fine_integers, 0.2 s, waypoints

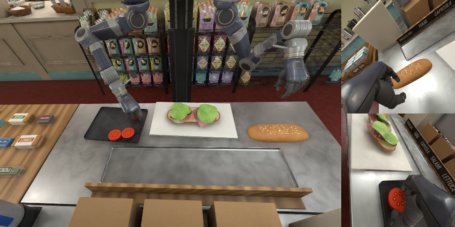R 405 -233 3, 0 0 -100, 70 71 0, 34, tips 15 13 109, 15 81 109, 6 43 74, -9 40 66, -21 39 60. L 402 425 156, 0 0 -100, -100 -9 0, 18, tips 15 -24 124, 15 -69 125, 6 -43 74, -10 -40 66, -21 -39 60. Base. Camera 941 6 617, -67 -7 -74, -5 100 -5
40542,-23331,253,11905,29065,-69,3384,1537,1347,10871,1533,8150,10926,628,4313,7425,-948,4035,6586,-2135,3864,5970,40234,42535,15626,23128,-21202,42,1752,1480,-2382,12404,1515,-6940,12507,621,-4328,7401,-981,-4049,6567,-2142,-3877,5951,0,0,0

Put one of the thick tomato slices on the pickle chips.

40429,-23415,-227,12089,29029,-223,1562,1633,2545,10626,1729,6795,10529,628,4313,7127,-948,4035,6287,-2035,3862,5672,40251,42471,15622,22980,-21365,19,1696,1485,-2392,12405,1474,-6971,12500,611,-4345,7430,-984,-4042,6544,-2094,-3894,5971,-41,-39,-1
